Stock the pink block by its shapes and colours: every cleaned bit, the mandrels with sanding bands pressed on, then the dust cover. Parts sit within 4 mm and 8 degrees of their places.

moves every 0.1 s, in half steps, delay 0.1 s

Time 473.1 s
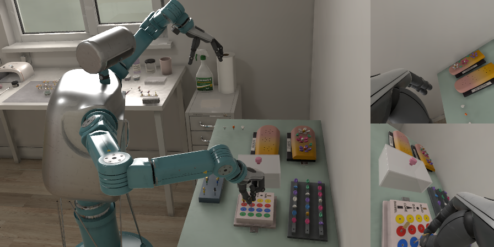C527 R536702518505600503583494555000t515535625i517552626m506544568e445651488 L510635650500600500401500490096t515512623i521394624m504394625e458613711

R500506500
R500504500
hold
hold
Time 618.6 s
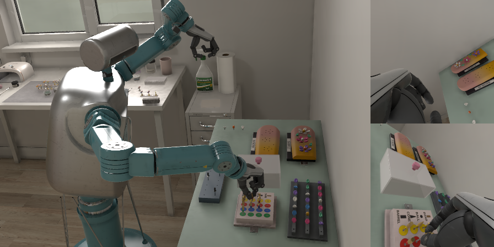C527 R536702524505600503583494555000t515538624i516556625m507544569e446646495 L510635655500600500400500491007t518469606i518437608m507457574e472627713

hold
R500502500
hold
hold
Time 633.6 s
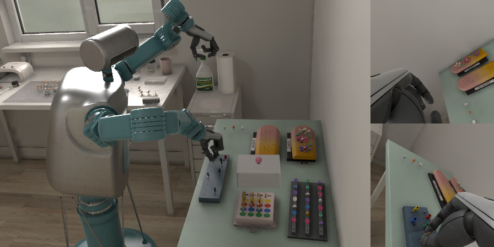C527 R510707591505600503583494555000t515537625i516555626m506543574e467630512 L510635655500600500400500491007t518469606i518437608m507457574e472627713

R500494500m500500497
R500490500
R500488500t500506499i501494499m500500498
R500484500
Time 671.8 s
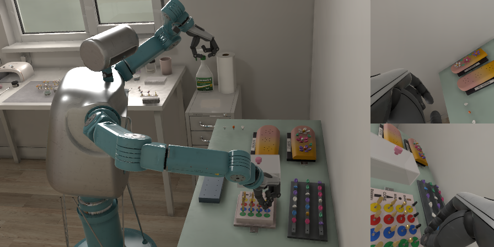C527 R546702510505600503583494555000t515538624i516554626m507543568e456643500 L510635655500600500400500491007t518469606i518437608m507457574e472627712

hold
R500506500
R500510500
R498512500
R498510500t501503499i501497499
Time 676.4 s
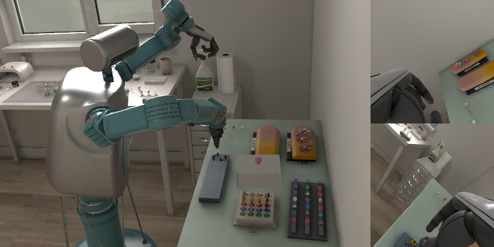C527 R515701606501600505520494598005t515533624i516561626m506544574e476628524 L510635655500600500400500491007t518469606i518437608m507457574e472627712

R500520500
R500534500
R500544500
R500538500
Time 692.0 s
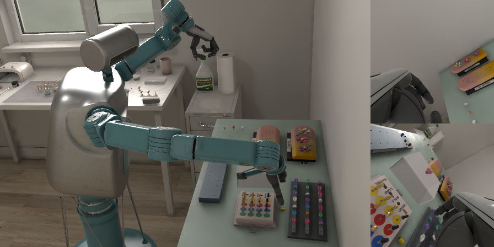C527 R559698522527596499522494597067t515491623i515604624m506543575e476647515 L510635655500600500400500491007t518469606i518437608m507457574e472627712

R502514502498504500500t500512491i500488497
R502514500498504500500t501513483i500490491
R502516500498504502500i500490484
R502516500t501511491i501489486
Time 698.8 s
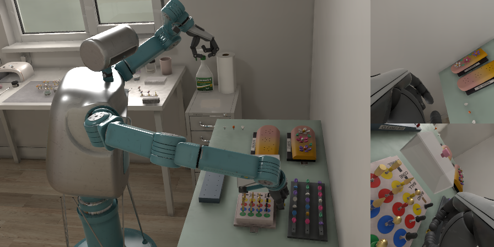C527 R561714522525597492529500596000t518536606i519554608m506543568e478653516 L510635655500600500400500491007t518469606i518437608m507457574e472627713

R500466500502502502500
R500462498503508508500
R502460500503516514500
R502460500506522517500
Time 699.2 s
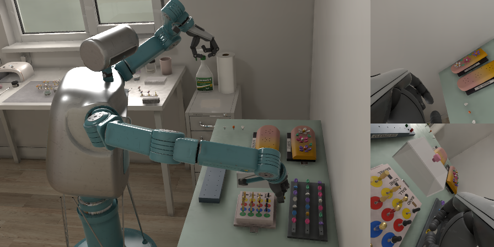C527 R561707522523597493531500595000t518536606i519554608m506543568e478650516 L510635655500600500400500491007t518469606i518437608m507457574e472627713

R500460500508524519500
R494462501510526521500
R490464503512526521500
R484468504512526521500
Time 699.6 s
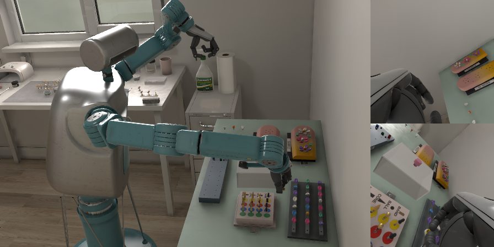C527 R559697523506600497550500587000t518536606i519554608m506543568e480646520 L510635655500600500400500491007t518469606i518437608m507457574e472627712

R479472506512526519500
R471478507514526519500
R465484508516526516500t500502500i500497498
R463492510516526516500e457490456
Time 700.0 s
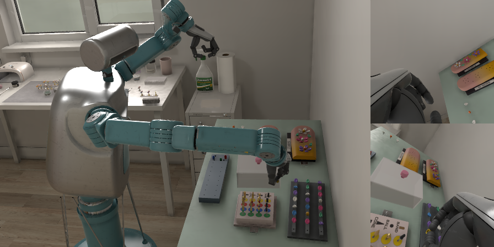C527 R555692524493600505564500577000t518536606i519554608m506543568e477642517 L510635655500600500400500491007t518469606i518437608m507457574e472627713

R463498510518526516500
R463500510518526516500
R463500510518526514500t501503499m500501500
R461500510520526514500t500503499
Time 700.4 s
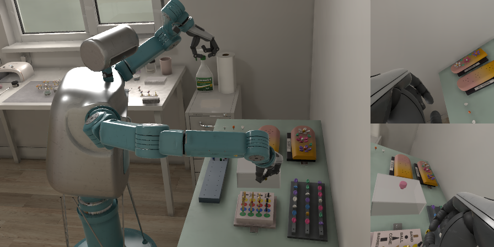C527 R546691527484597520577500563000t517535607i519554608m506543568e467641508 L510635655500600500400500491007t518469606i518437608m507457574e472627713

R461502508519526512500
R461502508519526512500
R461502508521526512500
R461500510521526510500
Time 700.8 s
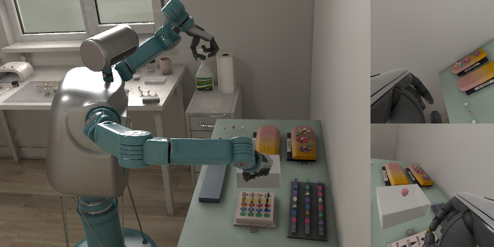C527 R538691529481591536588500547000t517535607i519554608m506544567e456642500 L510635655500600500400500491007t518469606i518437608m507457574e472627712

R461500510521526508500
R461502510523526508500
R461502508523526508500
R461502508523526506500
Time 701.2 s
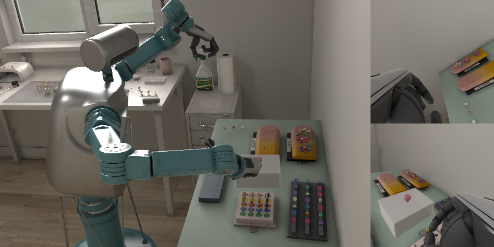C527 R529691533485581556597500526000t517535607i519554608m506544567e440652492 L510635655500600500400500491007t518469606i518437608m507457574e472627713

R461500510523526504500
R461500512525526503500
R461502512525526503500
R461504510524526501500
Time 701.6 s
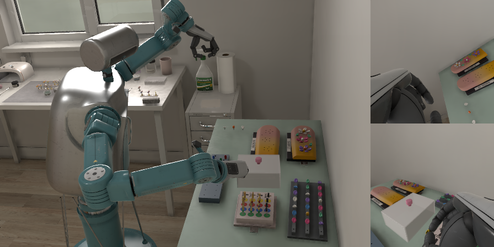C527 R522691535494572570600500509000t517535607i519554608m506544567e429665490 L510635655500600500400500491007t518469606i518437608m507457574e472627713

R461506510524526499500
R461508510522526500500
R463514512522524498500
R467520512524524495500
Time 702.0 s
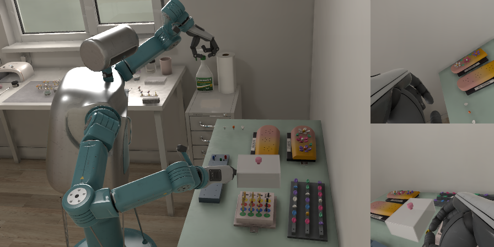C527 R514691538509559581599500489000t517535607i519554608m506544567e415680493 L510635655500600500400500491007t518469606i518437608m507457574e472627713

R471526509524526495500
R475534509522526496500
R481536508521526494500
R487538505521526492500
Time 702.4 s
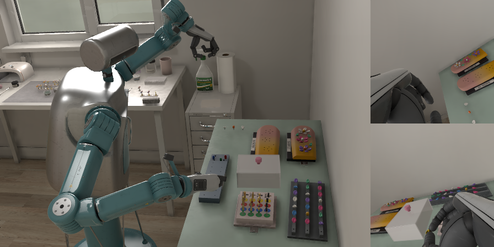C527 R508696540527544586595500470000t517535607i519554608m506544567e401691500 L510635655500600500400500491007t518469606i518437608m507457574e472627712

R488540505521524492500
R493540507515518492500
R494540505508512495500
R494538505504506500500
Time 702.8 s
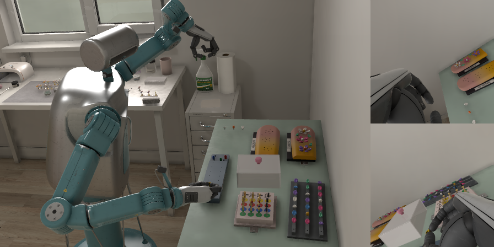C527 R506705542545528585588500453000t517535607i519554608m506544567e391700510 L510635655500600500400500491007t518469606i518437608m507457574e472627712

R494534503
R498524502500500500500
R500514500
R500504500t500503498i500498500
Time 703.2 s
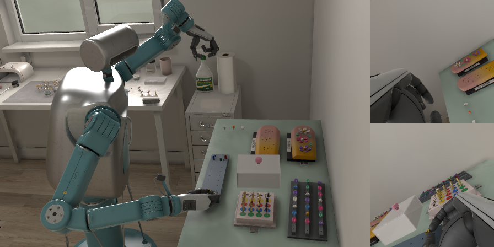C527 R505711542546527584588500452000t517535607i519554608m506544567e390703512 L510635655500600500400500491007t518469606i518437608m507457574e472627712

hold
hold
hold
hold
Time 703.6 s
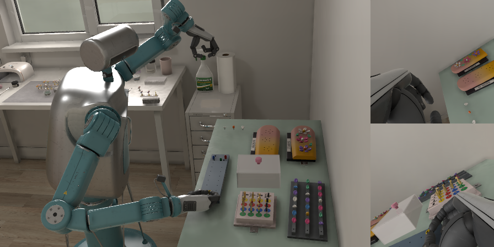C527 R505711542546527584588500452000t517536606i519554609m506544567e390703513 L510635655500600500400500491007t518469606i518437608m507457574e472627712

R500504500504500498500
R500506500506500497500
R500506500506500497500
R500506500
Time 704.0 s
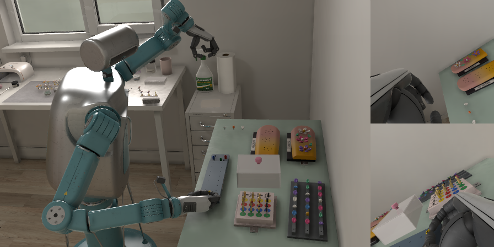C527 R505712542547525585588500452000t517536606i519554609m506544567e390705514 L510635655500600500400500491007t518469606i518437608m507457574e472627712

R500504500
R500504500
R500506500
hold
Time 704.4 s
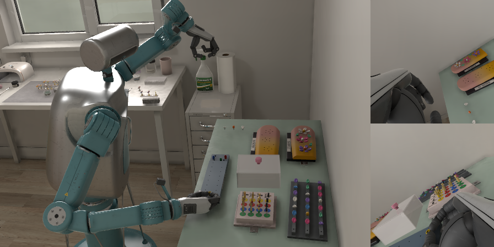C527 R505713542547524585588500452000t517536606i519554609m506544567e390706516 L510635655500600500400500491007t518469606i518437608m507457574e472627712

R500500500
hold
hold
Rt500502499i501497497
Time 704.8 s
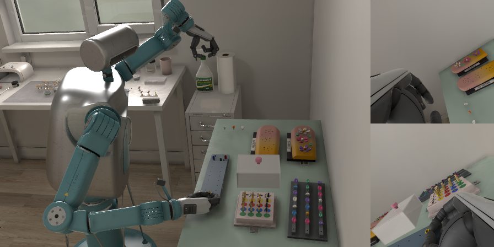C527 R505713542547524585588500452000t518536606i519554609m506544567e390706516 L510635655500600500400500491007t518469606i518437608m507457574e472627712

hold
hold
hold
Rt500501500i500499500
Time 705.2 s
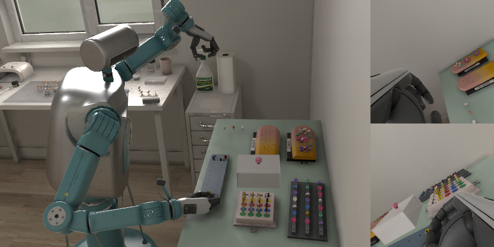C527 R505713542547524585588500452000t518536606i519554608m506544568e390706516 L510635655500600500400500491007t518469606i518437608m507457574e472627712

Rt499500500i500500501
Rt500499500i500501500
Rt500498500i500502500
Rt500496500i500503499
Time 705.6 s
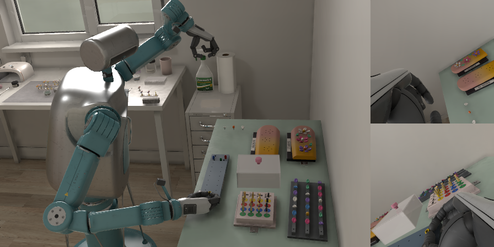C527 R505713542547524585588500452000t518536607i519555608m506544568e390706516 L510635655500600500400500491007t518469606i518437608m507457574e472627712

Rt500495500i500504500
Rt500493500i499507500m500500503
Rt499494500m500499505
Rt499495500
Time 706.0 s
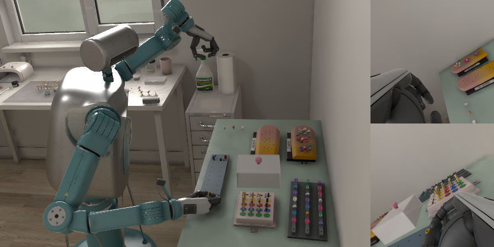C527 R505713542547524585588500452006t518531606i519559608m506544568e390706516 L510635655500600500400500491007t518469606i518437608m507457574e472627712

Rt499499500m500500504
Rt500501500
Rt500503500
R500498500
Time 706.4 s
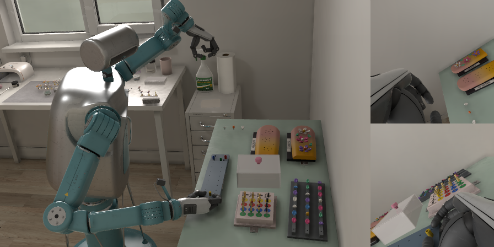C527 R505713542547524585588500452011t517528606i518563608m506544574e390706516 L510635655500600500400500491007t518469606i518437608m507457574e472627712

R500496498
R500492498
R500492500t500501500
R500492500
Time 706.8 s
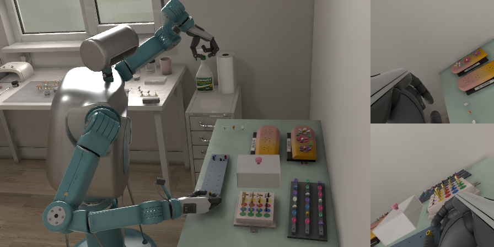C527 R505712542547524585588500452009t518530606i518563608m506544574e389706515 L510635655500600500400500491007t518469606i518437608m507457574e472627712

R500492500t500501500
R500492500
R500492500
R500492500496496502500
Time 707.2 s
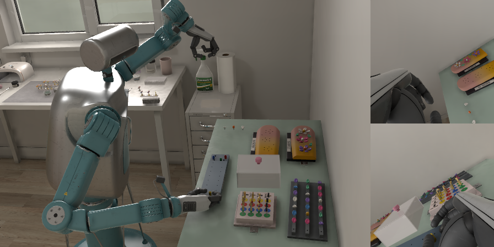C527 R505710542547524585588500452008t517531606i518563608m506544574e389705514 L510635655500600500400500491007t518469606i518437608m507457574e472627712

R500492500492492505500
R500492500487488507500
R500492500481482508500
R502490498477480509500
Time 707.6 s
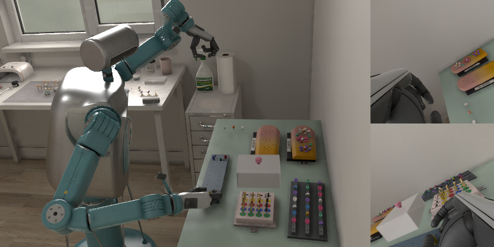C527 R505709542537534586592500460008t517531606i518563608m506544574e392700508 L510635655500600500400500491007t518469606i518437608m507457574e472627712

R502490498475480509500
R502490500475478509500
R502490500475478509500
R502492502475478507500
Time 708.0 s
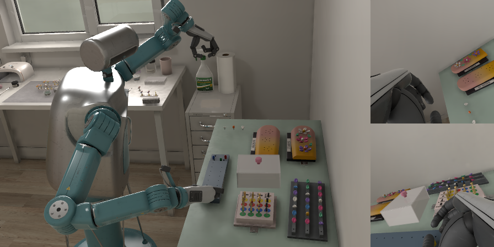C527 R505707542521552583597500475008t517531606i518563608m506544574e399692501 L510635655500600500400500491007t518469606i518437608m507457574e472627712

R502492502474478505500
R502490500474478503500
R502490500472480503500
R502490502472480503500
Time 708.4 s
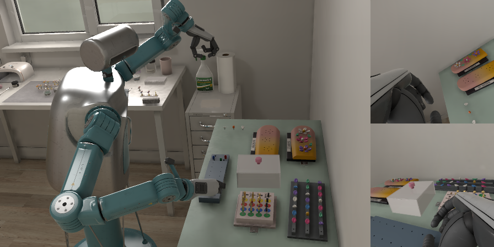C527 R505706542508566575599500489008t517531606i518563608m506544574e405687497 L510635655500600500400500491007t518469606i518437608m507457574e472627712

R502490502474478501500
R502492502474478501500
R500492502474478499500
R500490502474478499500
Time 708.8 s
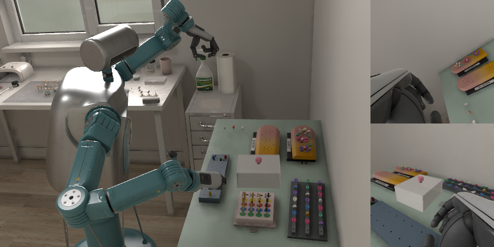C527 R504705541497580560600500505008t517531606i518563608m506544574e412680493 L510635655500600500400500491007t518469606i518437608m507457574e472627712

R502490502475480497500
R502490502475480495500
R502492504473478495500
R500492504473478495500
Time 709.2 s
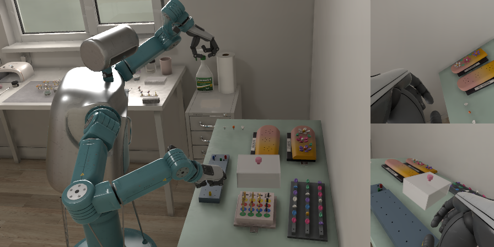C527 R505703541491590543598499521008t517531606i518563608m506544574e417675491 L510635655500600500400500491007t518469606i518437608m507457574e472627712

R500492504475478493500
R500490502475480493500
R500490502477480490500
R500492504477478490500
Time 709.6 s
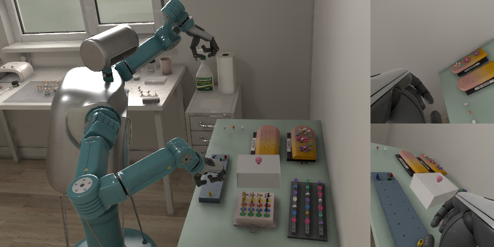C527 R505701541491597524593500536008t517531606i518563608m506544574e422670490 L510635655500600500400500491007t518469606i518437608m507457574e472627712

R500492504477478488500
R500492504477478488500
R500492504477480488500
R500494502483484490500
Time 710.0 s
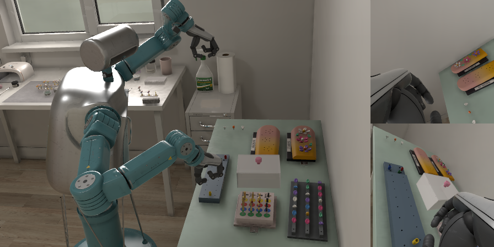C527 R505700541497600506586500551008t517531606i518563608m506544574e425667490 L510635655500600500400500491007t518469606i518437608m507457574e472627712

hold
hold
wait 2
Rt500497505i498505507
Rt501484515i497519516
